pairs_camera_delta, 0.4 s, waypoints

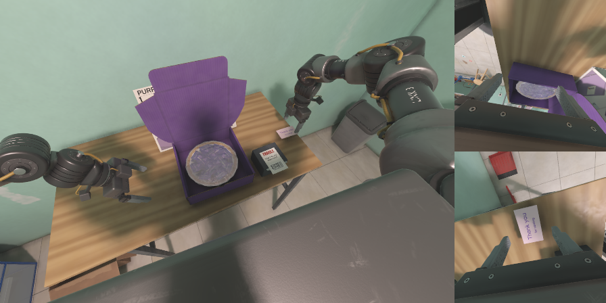R 315 -137 841, 0 56 83, 36 77 -52, 85. L -283 109 585, 47 33 82, -36 -77 52, 110. Base. Camera 716, 0 -56 -83

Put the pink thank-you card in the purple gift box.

R: position x=-1 y=+33 z=+50 rotation rx=+0.0 ry=+0.1 rz=+0.0 | L: position x=+0 y=+0 z=+0 | base forward=+0 left=+0 turn_left=+0.0
